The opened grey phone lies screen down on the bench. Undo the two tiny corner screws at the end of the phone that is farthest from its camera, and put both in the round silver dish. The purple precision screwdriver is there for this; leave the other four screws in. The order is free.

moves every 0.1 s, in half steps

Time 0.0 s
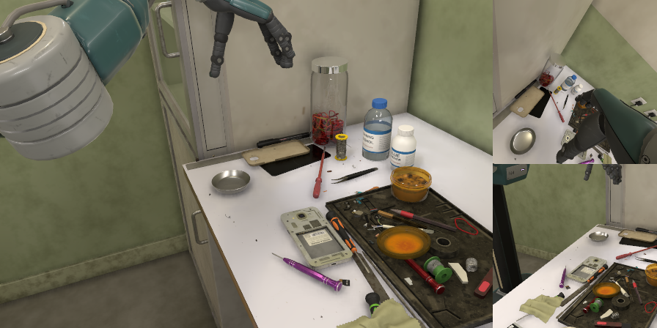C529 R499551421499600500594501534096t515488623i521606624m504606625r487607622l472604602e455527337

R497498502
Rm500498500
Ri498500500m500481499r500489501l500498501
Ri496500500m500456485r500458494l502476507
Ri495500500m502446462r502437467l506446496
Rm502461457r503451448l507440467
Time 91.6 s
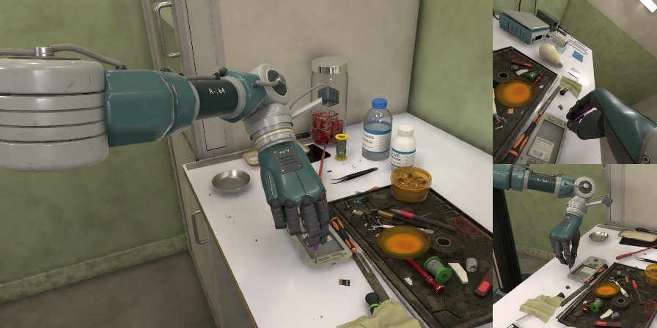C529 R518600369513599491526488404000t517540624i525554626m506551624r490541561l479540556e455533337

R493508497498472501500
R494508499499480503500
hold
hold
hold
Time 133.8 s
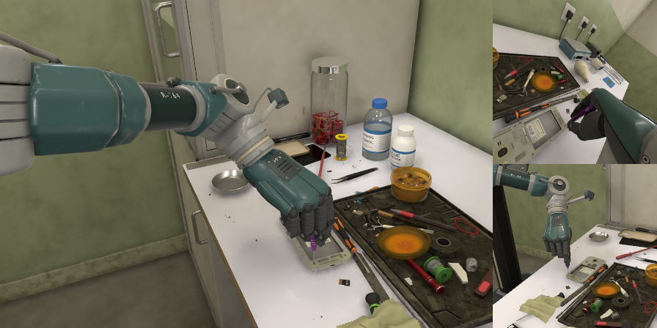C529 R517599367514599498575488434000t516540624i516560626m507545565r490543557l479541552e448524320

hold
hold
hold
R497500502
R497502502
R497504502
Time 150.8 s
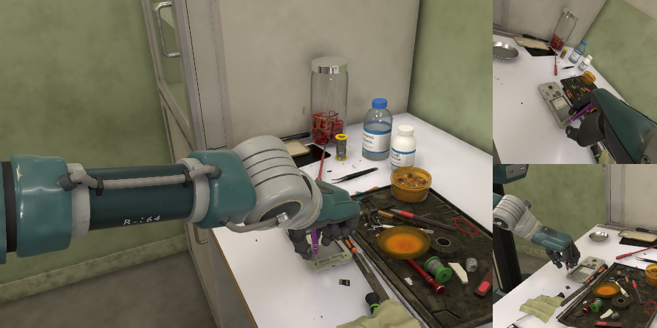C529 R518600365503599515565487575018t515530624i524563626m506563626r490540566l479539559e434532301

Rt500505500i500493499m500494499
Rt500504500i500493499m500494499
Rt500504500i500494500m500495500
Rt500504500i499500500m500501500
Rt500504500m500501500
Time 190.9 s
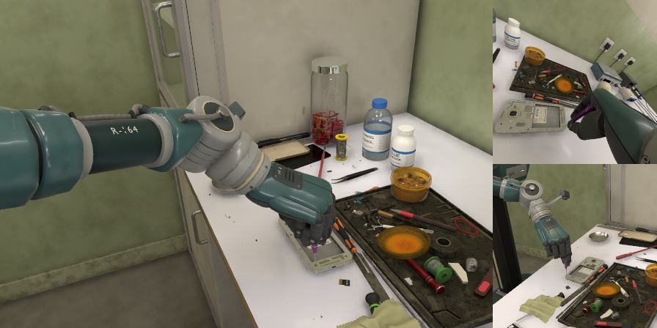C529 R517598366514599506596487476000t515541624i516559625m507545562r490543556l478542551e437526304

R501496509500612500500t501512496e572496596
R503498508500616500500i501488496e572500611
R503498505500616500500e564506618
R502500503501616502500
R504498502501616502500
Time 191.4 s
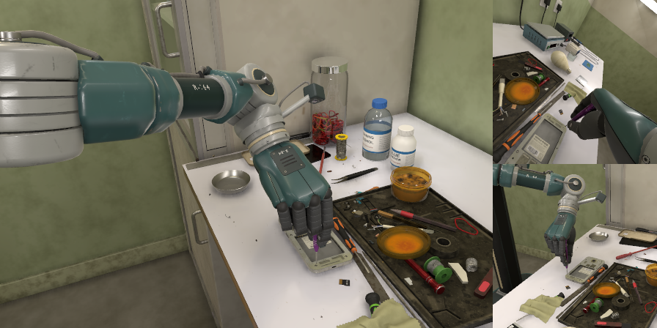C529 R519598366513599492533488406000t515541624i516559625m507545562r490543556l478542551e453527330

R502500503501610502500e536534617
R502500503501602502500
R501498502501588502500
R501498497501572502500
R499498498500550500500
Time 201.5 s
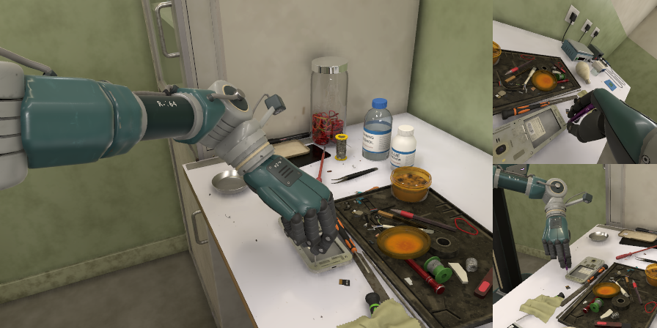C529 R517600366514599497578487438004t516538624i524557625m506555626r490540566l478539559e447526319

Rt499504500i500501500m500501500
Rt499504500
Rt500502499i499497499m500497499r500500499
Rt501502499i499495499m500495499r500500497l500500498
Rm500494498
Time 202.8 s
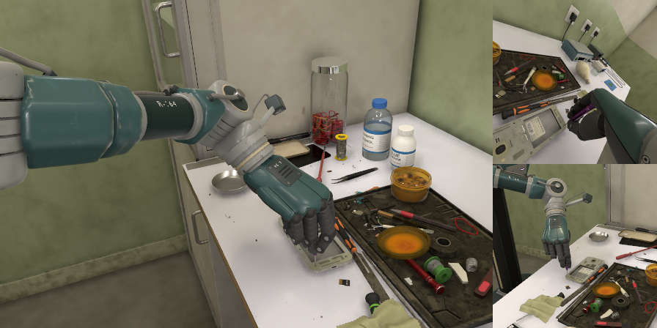C529 R517600366513599497578487438000t515539624i524556626m506553625r490541561l479540555e447526318

R497502499m500499500
R498498501
R498492501
R499488503
R499486503
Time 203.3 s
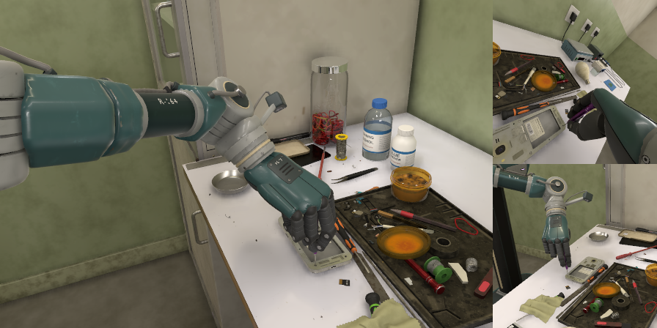C529 R517599366513599497578488438000t515539624i524557626m506553626r490541561l479540555e447526318

hold
R498496501
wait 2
R497502499
R499506498
R499508498500494500500
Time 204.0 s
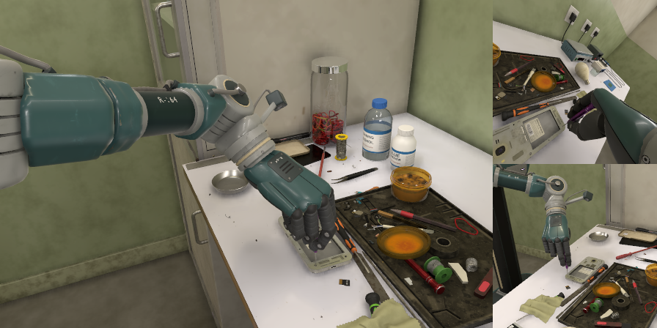C529 R518599366513599497578488438000t515539624i524557626m506553625r490541561l479540555e447526318

R497504499499488498500
R497502499499480498500
R497504499500476500500
R497504499500470500500
R496506498500464500500e477496467
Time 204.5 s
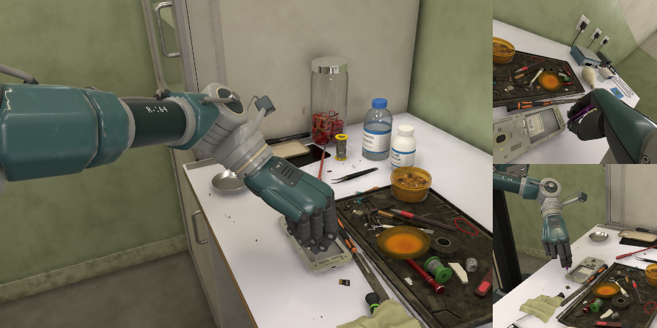C529 R518599366514599499587487452000t515539624i524557626m506552625r490541561l479540555e444527313

R496506498500454500500
R498508497500448500500
R498508497500450500500
R498508497498452501500
R498508497498454501500
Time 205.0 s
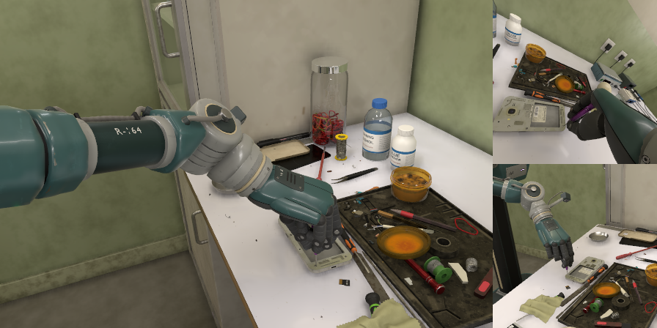C529 R517600365513599504599487491000t516539624i524557626m506551625r490541561l479540555e437527304

R498506497500458500500
R496506498500472500500
hold
hold
hold
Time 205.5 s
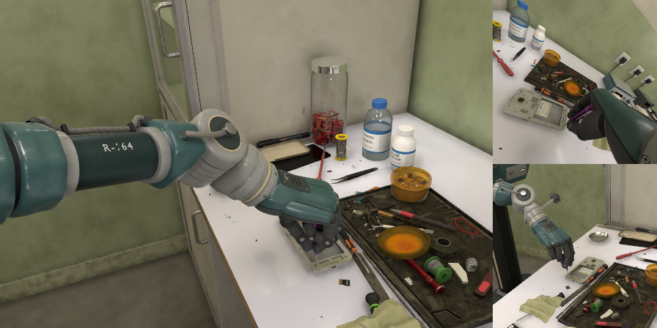C529 R517600365512599507599487511000t516539624i524557626m506551624r490541561l479540555e434527301

hold
R498502501
R498498501
R497494502t498504499i500496499m500502501e501492502
R495488503
hold
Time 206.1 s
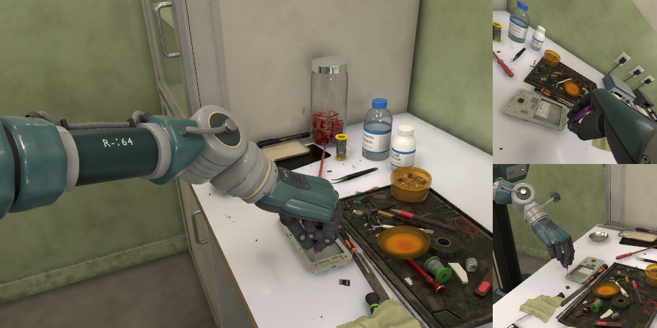C529 R517598365512599506599487511000t514540624i524556626m506553626r490541561l479540555e434526301

hold
hold
hold
R498500501
R498504501
R498506501500498500500
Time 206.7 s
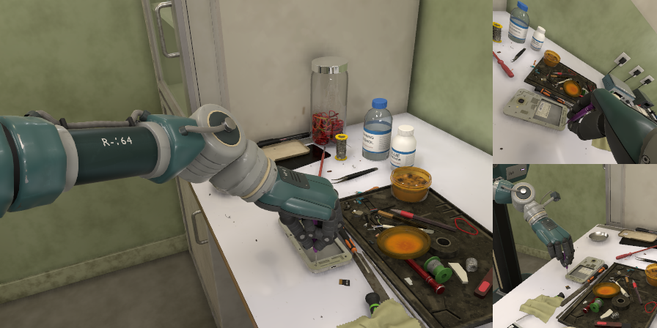C529 R517599365512599506599487511000t514540624i525556626m506553626r490541561l479540555e434526301

R498504501500496500500t501503499
R498502501500490500500
R497502499500486500500
R497502499500480500500
R497502499500476500500
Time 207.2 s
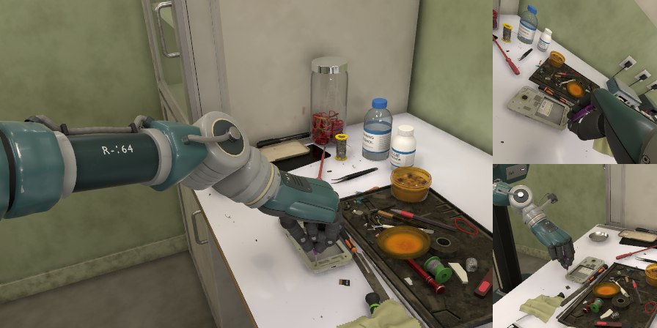C529 R517600365511599508597488521000t515540624i525556626m506553626r490541561l479540555e433526300

R497502499500482500500
hold
Rt502503499
hold
hold
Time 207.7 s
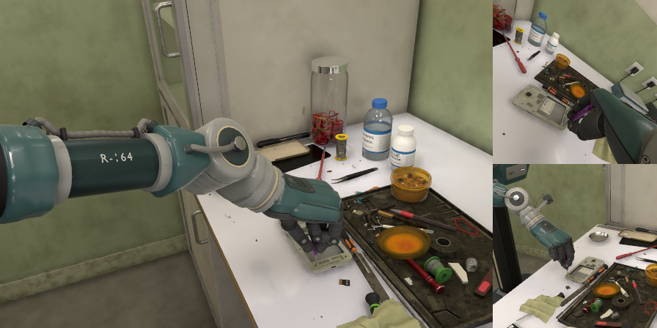C529 R517600365510599509595487528000t515540624i525556626m506553626r490541561l479540555e433526300

R498502501500494500500
R498504501500488500500
R497504499500482500500
R497504499500480500500e499506498
R497504499500486500500
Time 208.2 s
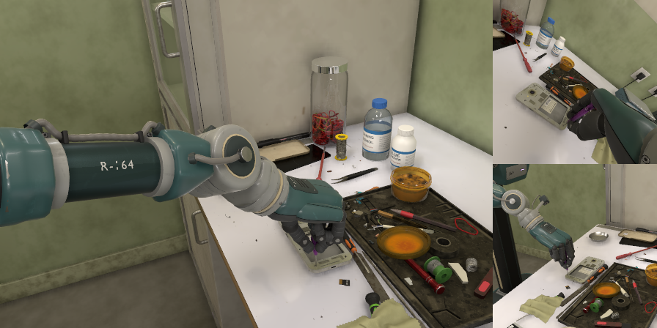C529 R517600365510599510591487538000t516540624i525556626m506553625r490541561l479540555e432526299

hold
hold
hold
R497500502
R497496502498498501500
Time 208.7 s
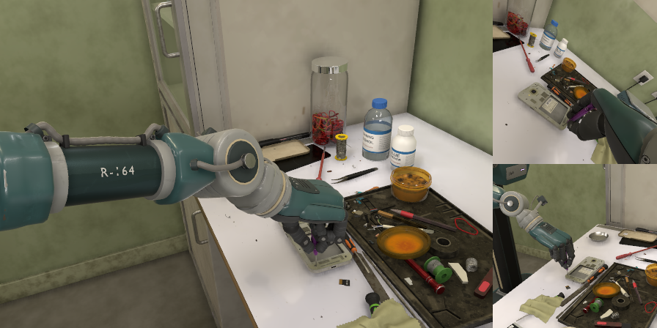C529 R517600365510599510590487541000t516539624i525556626m506553625r490541561l479540555e432526299

R497496502498494501500
R495496503500488500500
R495498503500484500500
R498500501500482500500
R498502501500478500500
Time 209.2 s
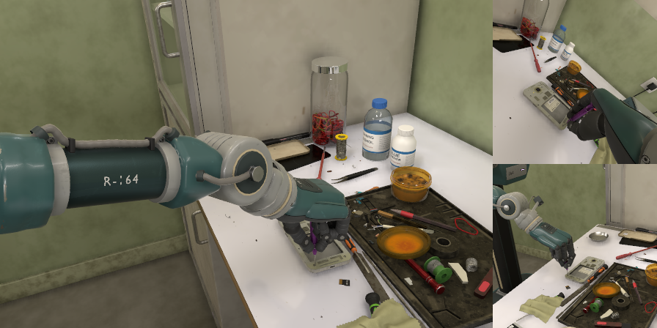C529 R517600365508599511585488552000t516539624i525556626m506553626r490541561l479540555e432526299

R498502501500478500500
R498502501500484500500
hold
hold
hold
R497496502
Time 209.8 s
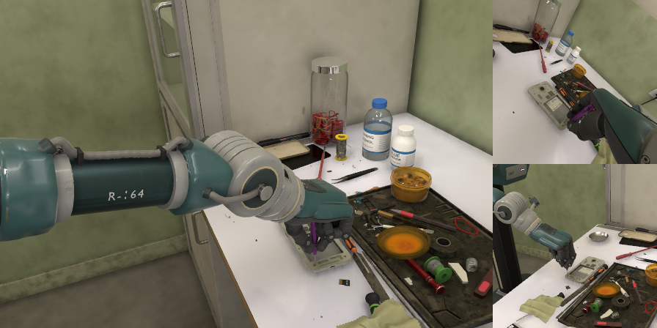C529 R518600365507599512580488559000t516539624i525556626m506552625r490541561l479540555e432527299

R497492502500504500500
R494490501500518500500
R490490504500534500500
R492492505500546500500
R494496506499554498500
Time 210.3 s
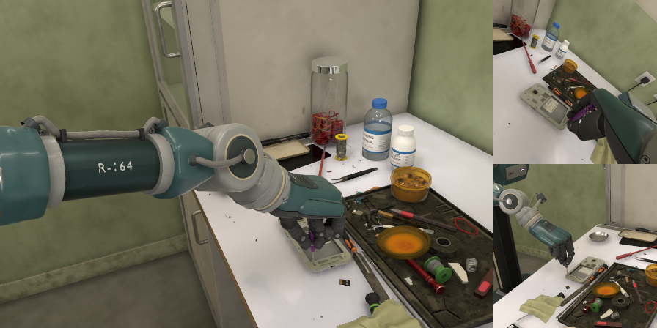C529 R517598365509599510592488538000t516539624i525556626m506553626r490541561l479540555e432525299

R498498504499558498500
R498498504500562500500
R499498506500576500500
R498496508502594499500
R499498510502608499500e564496580
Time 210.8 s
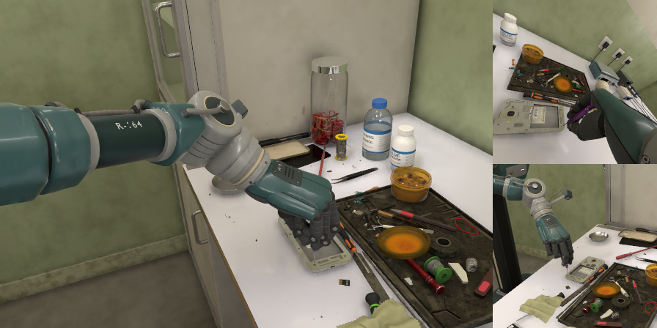C529 R517598366513599502596488474000t516539624i525556626m506553626r490541561l479540555e438527305

R500498507500612500500e570494600
R501498506498612501500
R501498506498612501500
R501498506500612500500e551518615
R501498506501612502500
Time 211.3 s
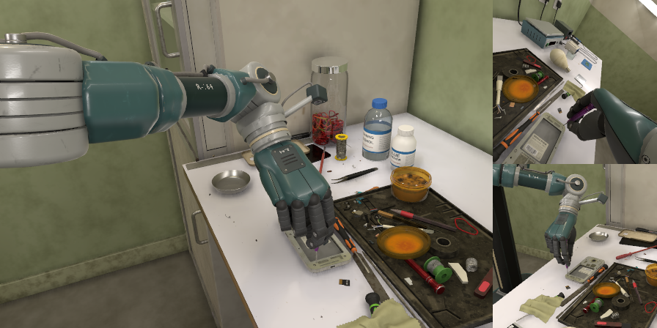C529 R518598366510599490532487406000t516539624i525556626m506553626r490541561l479540555e453528331

R503498505501608502500
R502500503501602502500
R501498502500588500500
R500498500500572500500
R499498498500548500500
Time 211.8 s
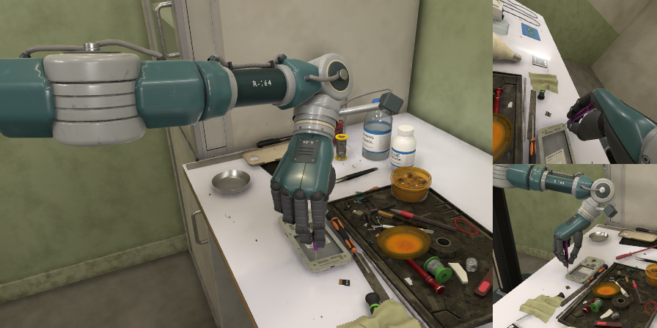C529 R519598367499599487458488410000t516539624i525556626m506553626r490541561l479540555e458536357

R497498499500524500500
hold
hold
R497498499
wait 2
R496502500500498500500
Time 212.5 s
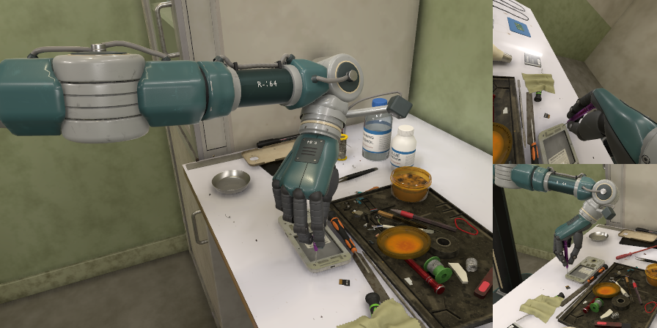C529 R519598366499599487452488413000t516539624i525556626m506553626r490541561l479540555e458538361

R496504500500494500500
R494504499500488500500
R496502500499486498500e499492484
R496500500499488498500
hold
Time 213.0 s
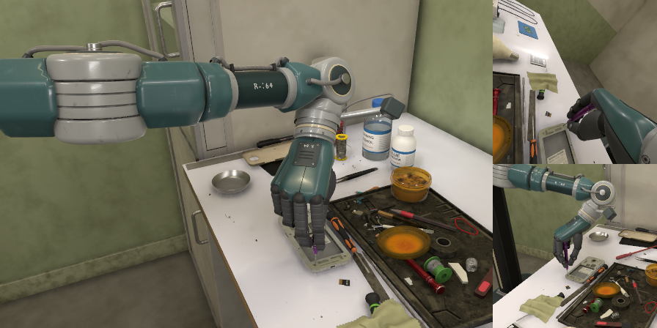C529 R519599366500599486460487409000t516539624i525556626m506553626r490541561l479540555e458537358

hold
R497498502
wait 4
R494498501
hold
hold
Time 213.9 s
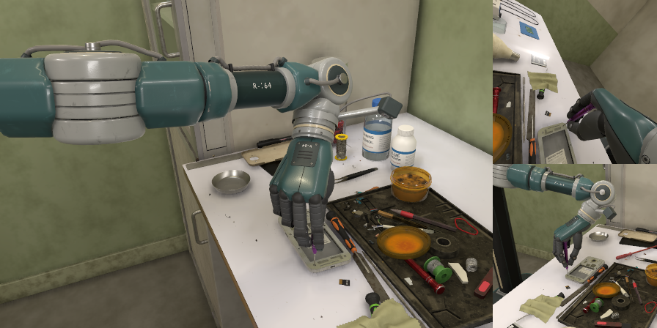C529 R519599367500599486461487409000t516539624i525556626m506553626r490541561l479540555e458536357

hold
hold
R497498502
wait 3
R497498502
hold
R497500502
R496502500
R496504500
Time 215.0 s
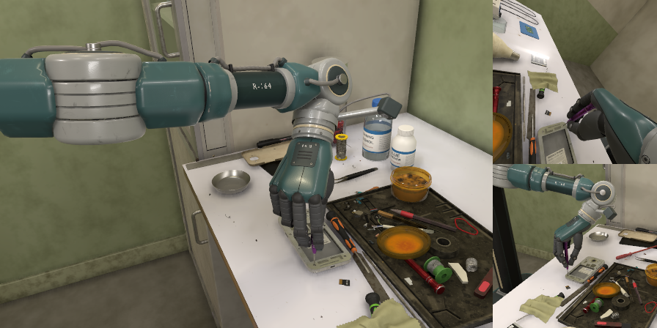C529 R519599367500599486461487409000t516539624i525556626m506553626r490541561l479540555e458537357

hold
hold
R498502501
hold
R496504500500488500500
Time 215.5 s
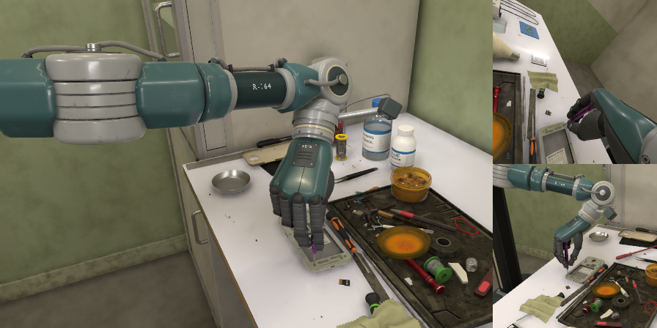C529 R519600367500599486461487409000t516539624i525556626m506553626r490541561l479540555e458537358

R494504499500476500500
R494504499500460500500
R493504500500448500500t499503499m500499500
R493504500500440500500
R493504500500438500500e489478438
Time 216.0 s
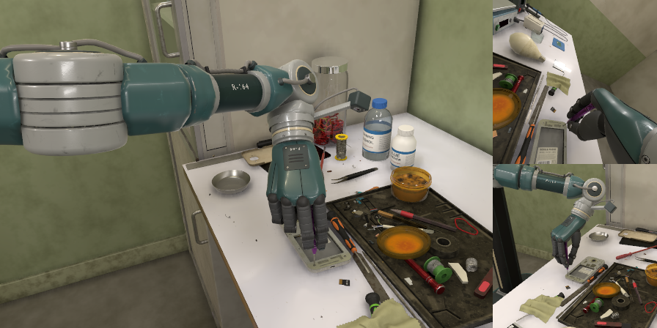C529 R518600367506599487500487401000t515539624i525556626m506552625r490541561l479540555e457533346

R493504500500438500500
R493504500498442501500
R494504499498452501500
R494504499500464500500
R496504500501478502500
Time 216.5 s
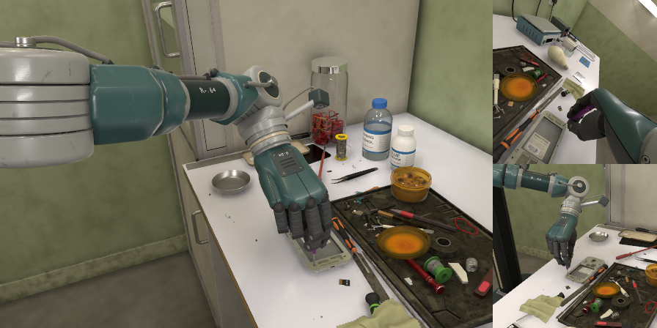C529 R517600367510599490539487409000t515539624i525556626m506552626r490541561l479540555e454529333

hold
hold
R497504499
hold
R497504499500494500500
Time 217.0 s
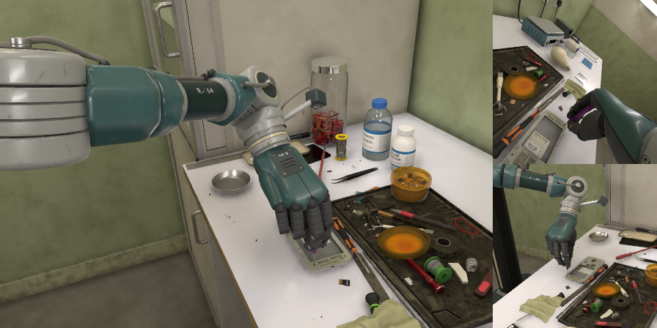C529 R517600367510599491541487410000t515539624i525556626m506552626r490541561l479540555e453529332

R496504498500482500500t501503499e493496481
R496504498500466500500
R493504497500452500500
R493506497500442500500e471492443
R495506496500436500500
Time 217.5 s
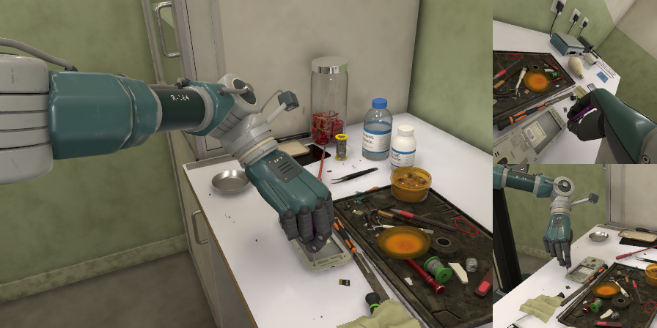C529 R517600367513599495571487430000t516539624i525556626m506551625r490541561l479540555e450527323

R495504496498436501500
R495504496498436501500
R495506496500436500500e461496442
R495506496500436500500
R495506496500436500500
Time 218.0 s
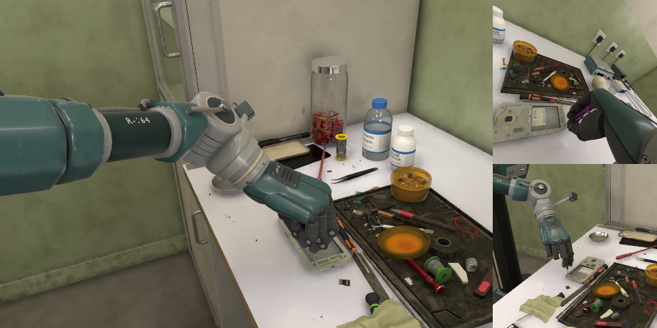C529 R517600366513599502597487478000t516539624i525556626m506551625r490541561l479540555e440526309

R495506496500436500500
R497504495500444500500
R498504497500456500500t499503499m500499499
R499504498500470500500
hold
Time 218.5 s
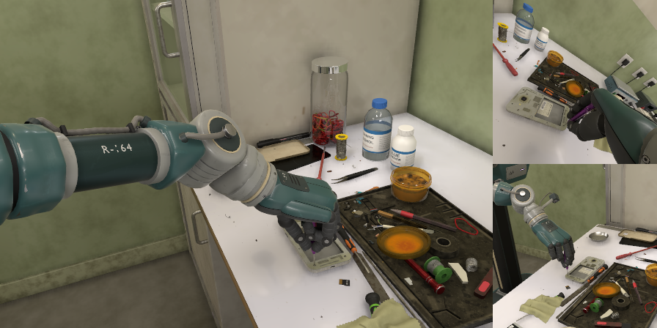C529 R517600366512599507598487516000t516539624i524556626m506551625r490541561l479540555e434527301

hold
hold
R496506498498488501500
R496506498498474501500
R498506497498460501500
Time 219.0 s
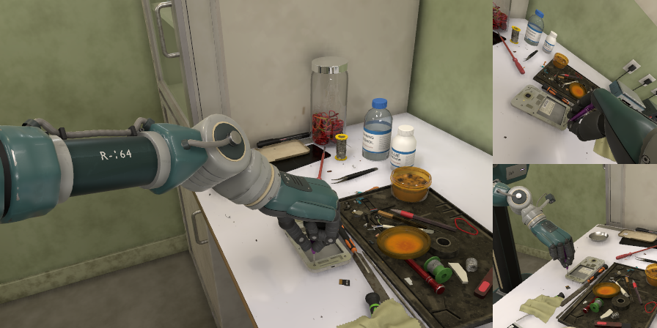C529 R517600366511599508595487527000t515539624i524556626m506551625r490541561l479540555e433527300

R498506497501454502500
R498506497500452500500
R500506496500452500500e498518497
R501506497498452501500
R501506497498448501500
